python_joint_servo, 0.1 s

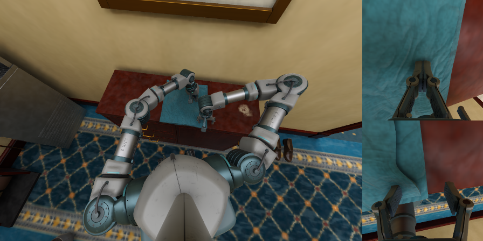R joints 115 54 -122 138 -91 82 -75, 313 -246 869, -8 -17 -98, -41 -89 19, 70. L joints 93 -18 -100 47 112 -69 35, 487 -244 866, -15 -31 -94, -40 -85 35, 0. Torso joints 304. Base. Head -16 68. Camera 89 -20 1582, 36 -10 -93, -28 -96 0
right.servo_j([1.999, 0.947, -2.134, 2.407, -1.590, 1.426, -1.304])
right.gripper.move(0.070)
left.servo_j([1.621, -0.315, -1.753, 0.815, 1.961, -1.207, 0.612])
left.gripper.move(0.000)
torso.move(0.304)
base.move(0.000, 0.000, 0.000)
head.move(-0.280, 1.185)

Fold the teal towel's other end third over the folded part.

right.servo_j([1.991, 0.932, -2.130, 2.431, -1.592, 1.424, -1.267])
left.servo_j([1.620, -0.317, -1.754, 0.813, 1.961, -1.207, 0.611])
